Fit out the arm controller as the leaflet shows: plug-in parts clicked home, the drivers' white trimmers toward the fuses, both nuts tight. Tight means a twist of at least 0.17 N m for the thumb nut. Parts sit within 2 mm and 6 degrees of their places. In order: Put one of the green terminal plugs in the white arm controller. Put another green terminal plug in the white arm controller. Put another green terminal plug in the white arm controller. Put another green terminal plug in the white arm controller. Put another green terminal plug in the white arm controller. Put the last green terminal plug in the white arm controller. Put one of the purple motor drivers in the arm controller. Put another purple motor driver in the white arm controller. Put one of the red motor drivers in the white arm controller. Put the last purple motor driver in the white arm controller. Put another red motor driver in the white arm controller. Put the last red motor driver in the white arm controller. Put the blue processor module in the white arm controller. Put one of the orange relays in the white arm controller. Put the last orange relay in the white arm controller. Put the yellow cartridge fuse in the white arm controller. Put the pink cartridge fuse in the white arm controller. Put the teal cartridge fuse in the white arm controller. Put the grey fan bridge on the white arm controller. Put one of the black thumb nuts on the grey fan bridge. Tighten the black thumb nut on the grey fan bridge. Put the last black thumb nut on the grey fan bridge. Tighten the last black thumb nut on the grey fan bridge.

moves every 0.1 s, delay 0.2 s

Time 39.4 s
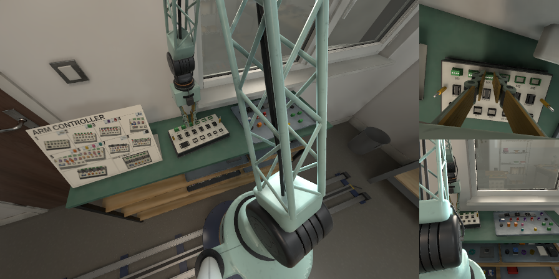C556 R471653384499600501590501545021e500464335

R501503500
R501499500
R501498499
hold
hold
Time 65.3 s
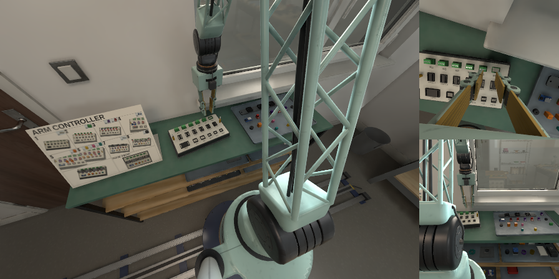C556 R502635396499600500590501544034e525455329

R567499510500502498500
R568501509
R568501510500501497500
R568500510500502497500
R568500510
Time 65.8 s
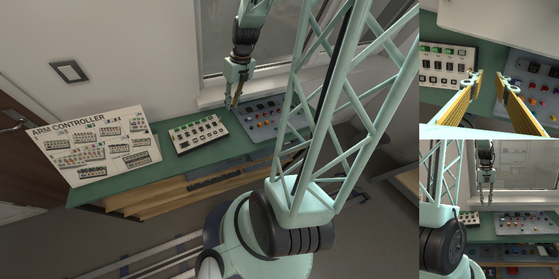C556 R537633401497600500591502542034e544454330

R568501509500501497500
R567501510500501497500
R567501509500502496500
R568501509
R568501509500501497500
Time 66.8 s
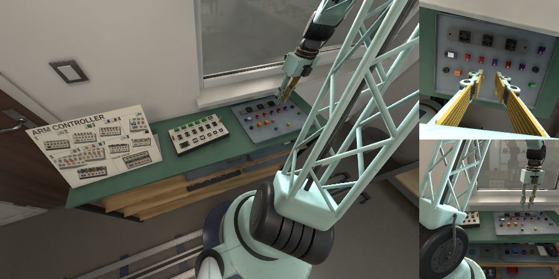C556 R610632412498600499592503538034e582463338

R566510510
R562518508500501497500
R550529506
R533537504501501497500
R516535502501501497500
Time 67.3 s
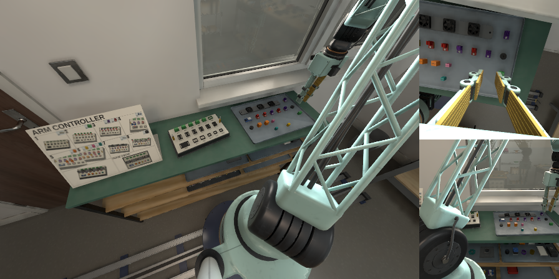C556 R644638417497600499593503536034e602475345

R506526501
R501515500
R500508500
hold
R500501500
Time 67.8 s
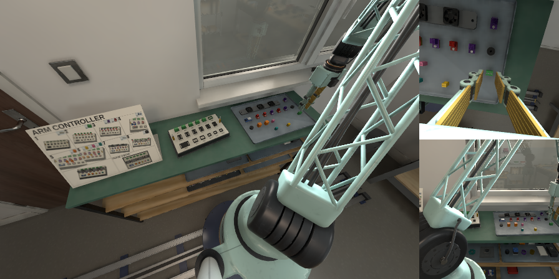C556 R650652418499600499594501535034e607481350

hold
hold
R500509500
R500518500
R500520500
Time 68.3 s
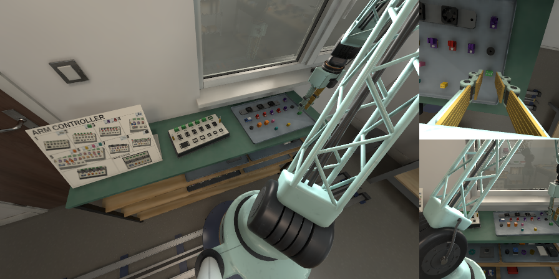C556 R650652418500600500594500535034e607482351

R500515500
R500509500
R500505500500500500477
R500502500
hold
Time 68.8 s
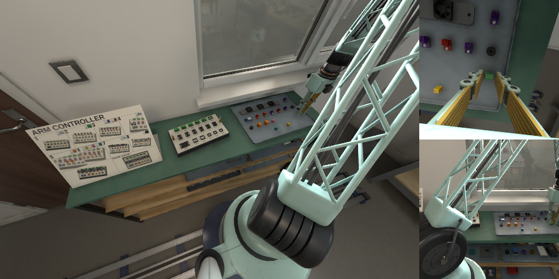C556 R650661417500600500594500535034e609486354

hold
hold
hold
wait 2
R500486500
R499470500
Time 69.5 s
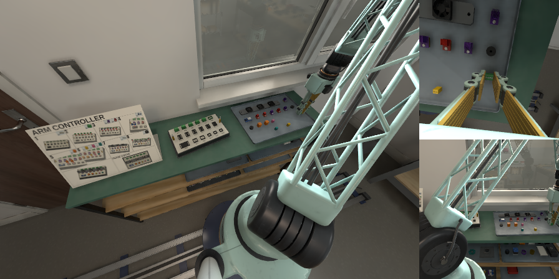C556 R650661418500600500594500535021e609486354

R492453498
R483448498
R466453496499499500500
R450466495
R440481493499499501500
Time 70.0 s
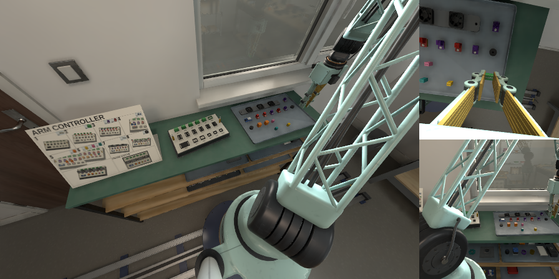C556 R645640417501600501594499535021e598472343

R436491491499498501500
R435498492
R434500492498499503500
R434501492498498503500
R435501492
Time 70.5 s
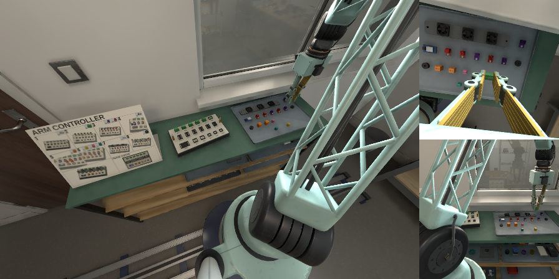C556 R612633413503600501593497537021e577462337

R435500491
R435500491500499503500
R434501492500498503500
R434501492499498503500
R434500492499498503500
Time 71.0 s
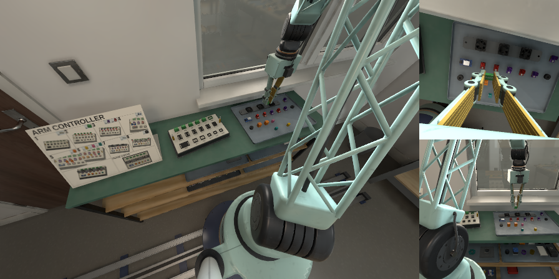C556 R577633409502600501592497539021e559457334

R434500492
R434501492499499503500
R435501492499498503500
R435501492
R435503492
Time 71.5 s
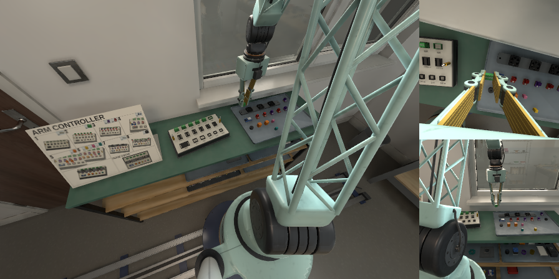C556 R541633404503600500591497542021e540455331

R435507492499498503500
R438513492
R451523494
R465531496500499503500
R481530497
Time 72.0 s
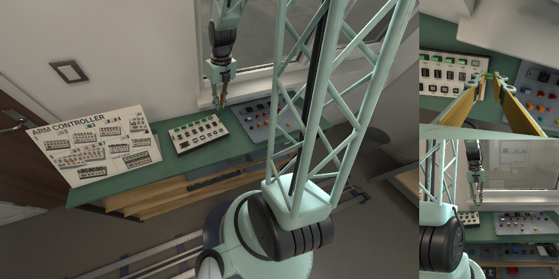C556 R508637400503600500590497544021e523458334

R493524498
R499515499
R500508500
hold
R500502500
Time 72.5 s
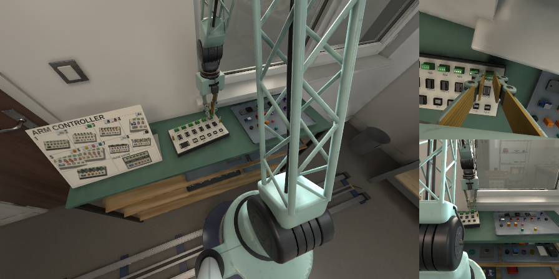C556 R500649399501600500589500545021e519463341

R500501500
hold
hold
R500501500499500501500
R501502500
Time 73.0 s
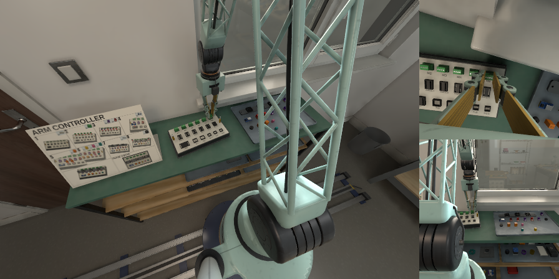C556 R500649399500600500589500545021e518463342

R501503501
R500503500
R500505500
R500506500
hold
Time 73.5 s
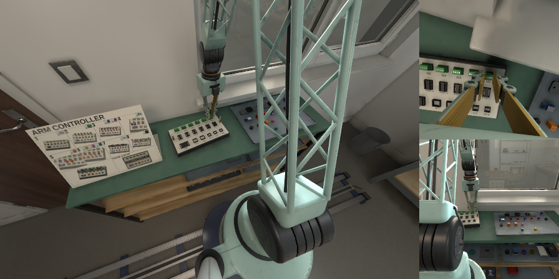C556 R501651399500600499589501545021e519464343

R500501499
hold
hold
R501503500
R500505500
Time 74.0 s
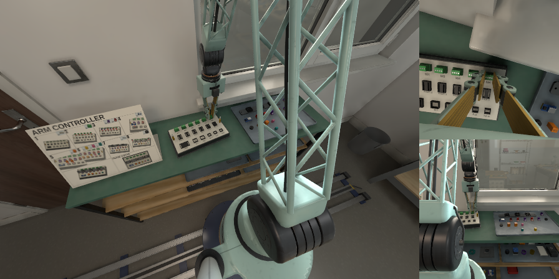C556 R501652399499600500589501545021e518465344

R500507500
R500509500
R500509500
hold
hold
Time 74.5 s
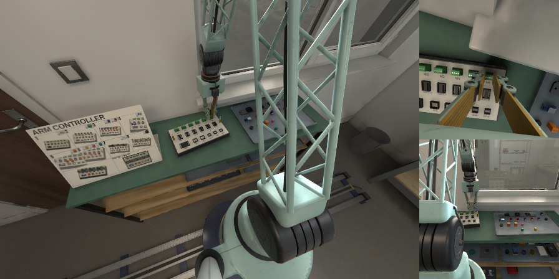C556 R501652400500600500589500545021e518465344

R501504500
R501499500
R500498500
hold
hold
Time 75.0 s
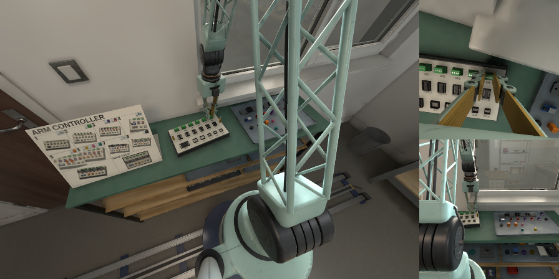C556 R501652399500600500589500545021e518465344

R500500500
hold
R500500500500500500500
hold
R500500500500500500510
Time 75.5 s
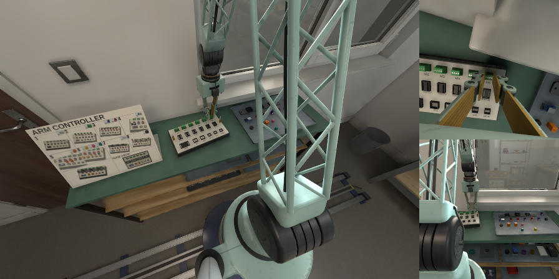C556 R500652399500600499589501545021e518465344

R500500500500500500508
hold
hold
hold
hold
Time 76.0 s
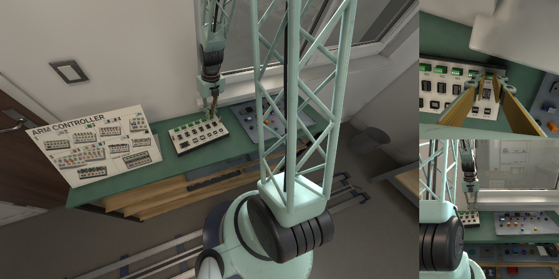C556 R501652399500600500589500545021e518465344

hold
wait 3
R500486500
R503471500500500500497
R516461502
R531463506499501500500
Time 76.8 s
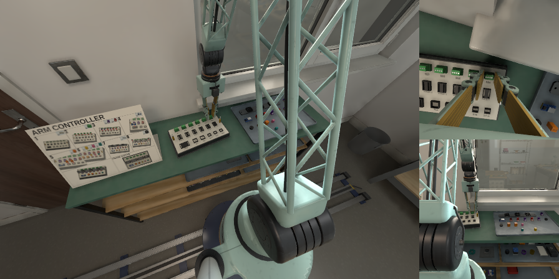C556 R501648399500600500589500545029e520462339

R546472508499502500500
R556483509499502500500
R560493512499502499500
R561498511500502499500
R561501512500502498500
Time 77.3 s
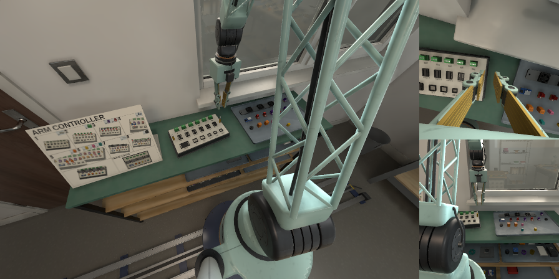C556 R522633403498600500590502543026e536456332

R562501511
R561501511500502497500
R562501511
R562501511500502497500
R562501511500502497500
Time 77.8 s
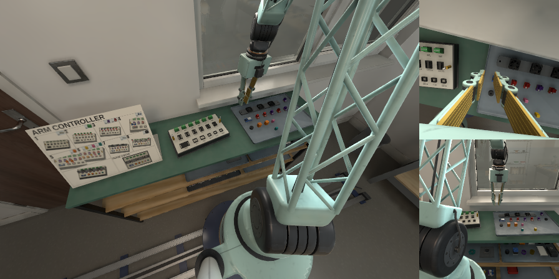C556 R555633410497600499592503540026e553457336

R561502510500502497500
R561505511501502497500
R559513511501502497500
R555521509500502497500
R541530508
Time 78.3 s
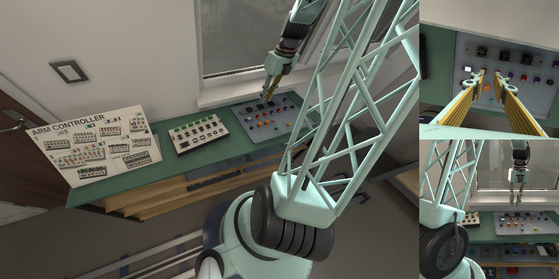C556 R588634416498600500593502537026e571463341

R525535504501501497500
R511531502
R503524500
R500514500
R500507500
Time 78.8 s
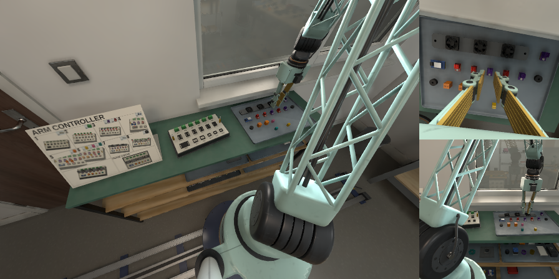C556 R604649419499600499594502535026e580472352

R500503499
hold
hold
hold
R500509500
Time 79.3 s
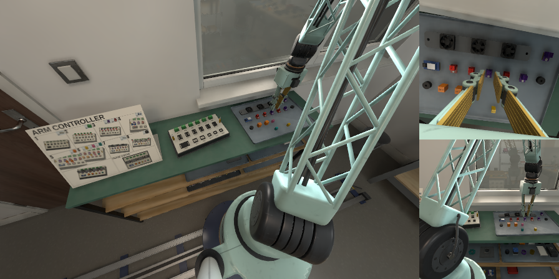C556 R604652419500600500594500535026e580473352

R500518499
R500520500
R500514500
R500509500
R500506500500500500481
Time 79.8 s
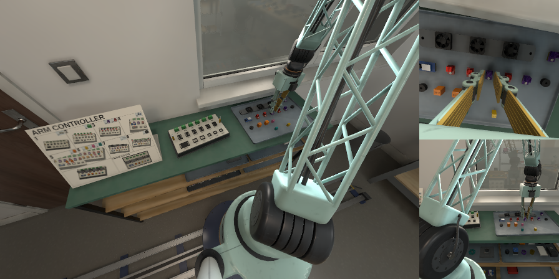C556 R604659419500600500594500535026e582477357

hold
hold
hold
hold
hold
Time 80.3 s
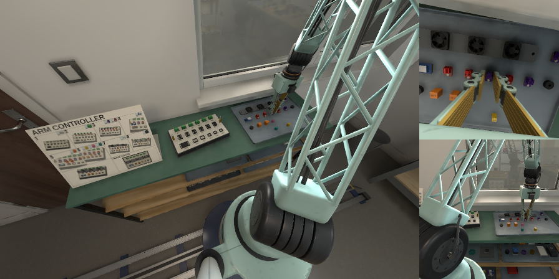C556 R604661418500600500594500535013e582477358

hold
hold
R500486500
R499469499
R491452496
R481447493500499500500
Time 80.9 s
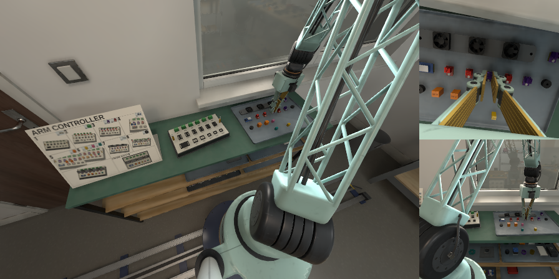C556 R604654418500600500594500535013e580474354

R465453487
R451467481
R442483478498499501500
R438493475498498502500
R437499476498498502500
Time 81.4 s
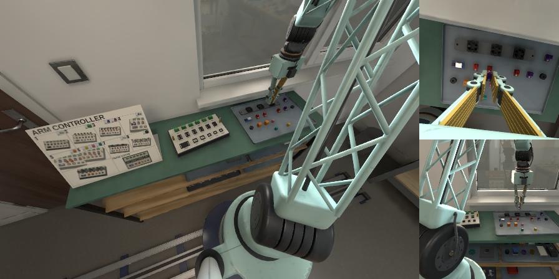C556 R583633411502600502593497536013e564458336

R437500476
R437500475498498503500
R437501475
R436501475
R436501476499499503500
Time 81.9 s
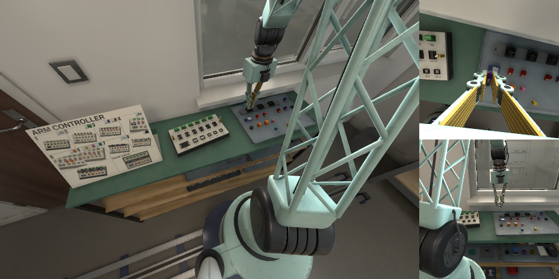C556 R549633398503600501592497539013e546453327

R437500475499498503500
R437501475
R437501475498498504500
R437501475
R439501475498499503500
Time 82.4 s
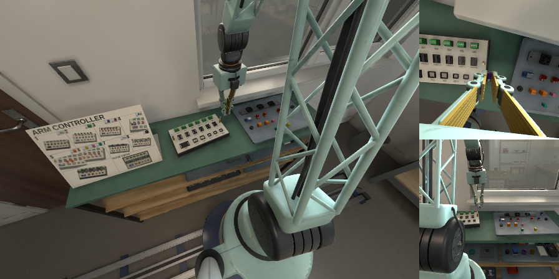C556 R515633385503600502591497541013e529450319

R439501476498499503500
R438501476498498503500
R438502475
R438506475498498504500
R439511476
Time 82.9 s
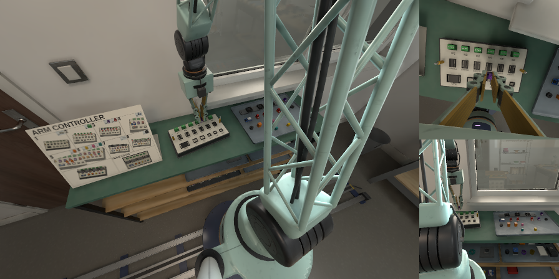C556 R481633372504600501590496543013e512451313

R449522480
R463531485498499503500
R480532491
R493526496
R500516499
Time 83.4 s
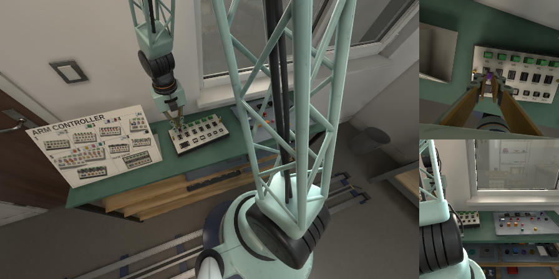C556 R458645362502600500589498545013e494458317

R501509500
hold
hold
hold
R500502500
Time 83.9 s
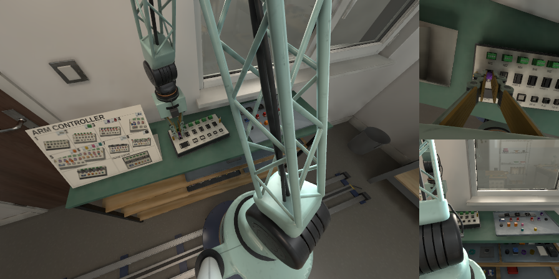C556 R458649362500600500589500545013e492460321

R500505500499500501500
R500507500
R500507500500500501500
hold
hold
R500500500
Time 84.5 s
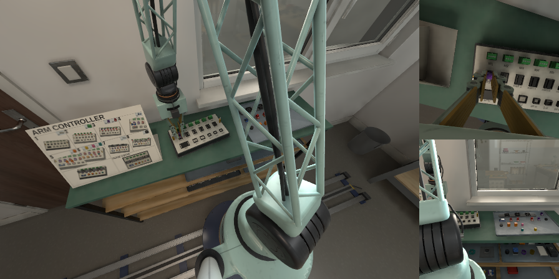C556 R458652362499600499589501545013e491461323

hold
R500501500
R500503500
R500505500
R500507500
R500509500
R500509500
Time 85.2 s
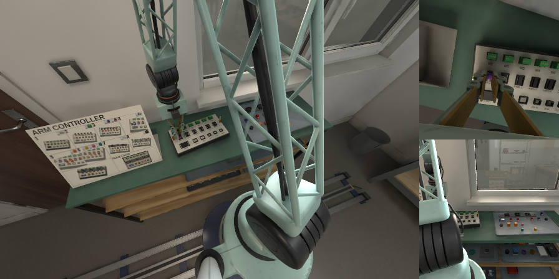C556 R458652362499600499589501545013e491461323

hold
hold
R500504500
R500499500
R500498500
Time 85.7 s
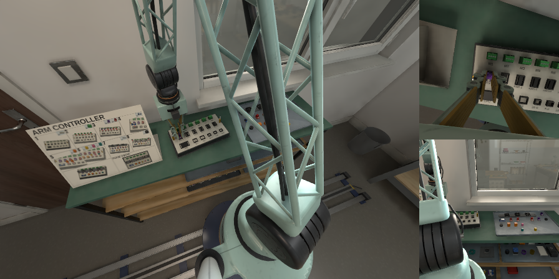C556 R458652362499600499589501545013e491461323

hold
hold
R500500500
hold
hold
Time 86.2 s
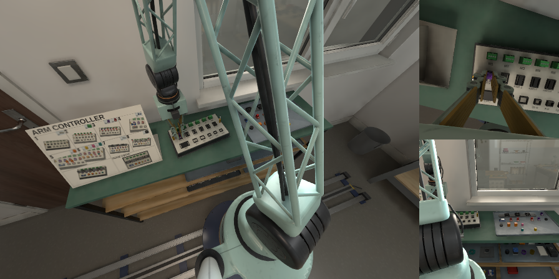C556 R458652362499600499589501545013e491461323

hold
R500500500500500500510
R500500500500500500508
hold
hold
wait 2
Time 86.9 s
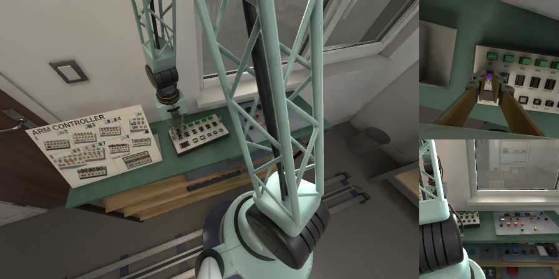C556 R458652362499600499589501545020e491461323

hold
hold
R500485500
R503470501500500500506
R518460506
R533462514499501500500
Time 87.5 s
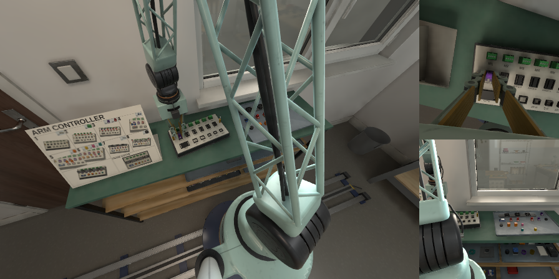C556 R458648362499600499589501545021e495458319

R548471519
R556484521500501499500
R560494524
R561498523500502498500
R562500524
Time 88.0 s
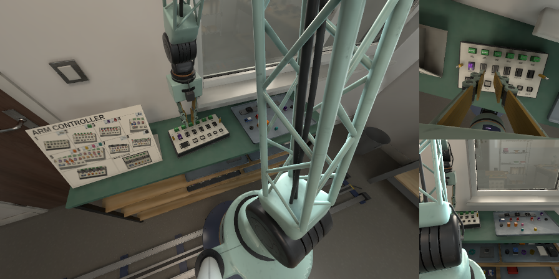C556 R480633371497600499590503544027e516450315

R563501523501501497500
R563500523501501496500
R562501523501502496500
R562501523
R562501523
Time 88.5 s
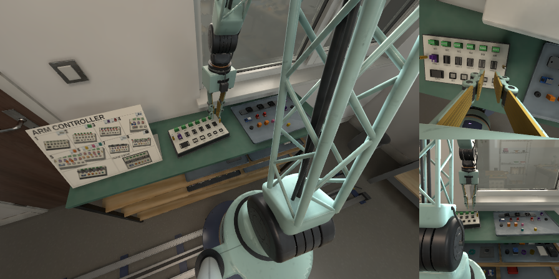C556 R513633384496600498591504542027e533451321

R562500523501501496500
R562500523
R562500523501501496500
R563501523501502496500
R562501523
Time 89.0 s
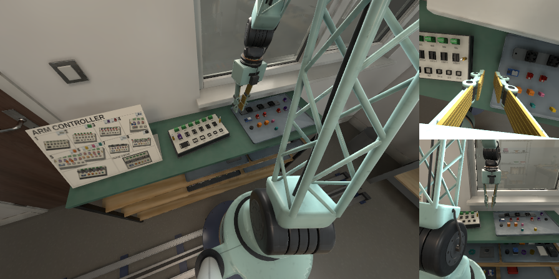C556 R546633397497600499591504540027e549453328

R561501524501501497500
R561501523501501497500
R563501523
R563501523501501497500
R562501524501502497500
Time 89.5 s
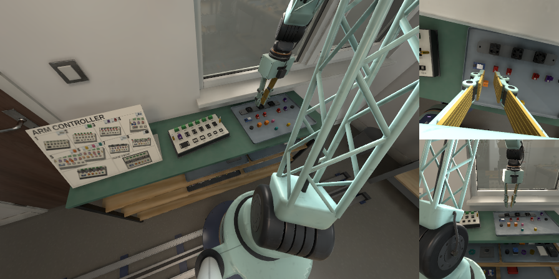C556 R579633409497600499592503538027e566459336

R562502524
R563504523501501496500
R561510522501501497500
R556517521501501497500
R544529516501501497500
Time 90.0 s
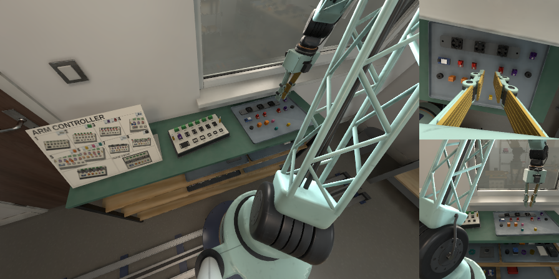C556 R613634422498600499593503536027e584469345

R528536510
R514534505502501497500
R505525502
R501515500
R500508500
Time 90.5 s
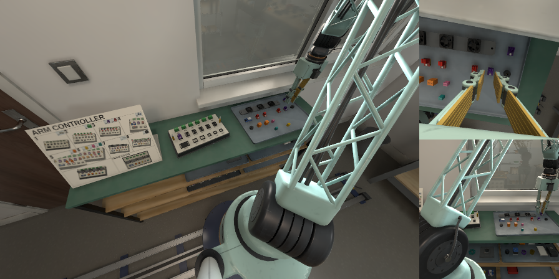C556 R629649428498600499594502535027e595480356

R500503500
hold
hold
hold
R500509500
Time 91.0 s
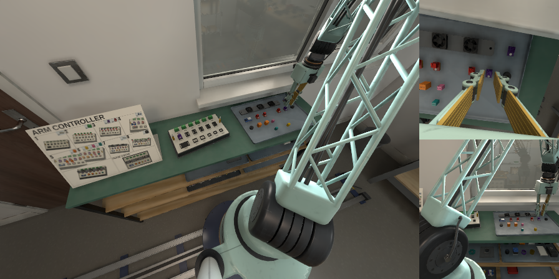C556 R629652428500600500594500535027e595481356

R500518500
R500520500
R500514500
R500509500
R500506500500500500480
